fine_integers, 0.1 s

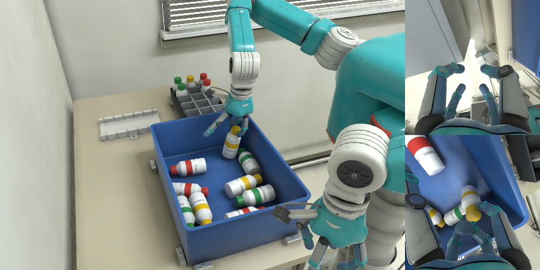R 338 -339 119, 0 -10 -99, -100 3 0, 72, tips 0 -103 102, 19 0 127, 0 -17 79, -18 0 127. L 482 123 201, -1 1 -100, 27 -96 -1, 43, tips 0 28 123, 28 0 123, 0 -28 123, -28 0 123. Base. Camera 818 296 693, -40 -69 -60, -86 50 -1
33815,-33899,11930,21391,-21956,1075,7219,0,-10261,10177,1888,0,12698,0,-1703,7940,-1823,0,12699,48216,12308,20051,-31015,-4284,179,4273,0,2812,12302,2775,0,12308,0,-2801,12330,-2814,0,12296,0,0,0

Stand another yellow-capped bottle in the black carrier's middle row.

33848,-33988,12296,21383,-21958,1079,7218,0,-10271,10177,1060,0,12401,0,-1691,7941,-982,0,12387,48209,12310,20059,-31016,-4286,176,4231,0,2794,12297,2809,0,12301,0,-2812,12327,-2801,0,12306,-2,-1,-1
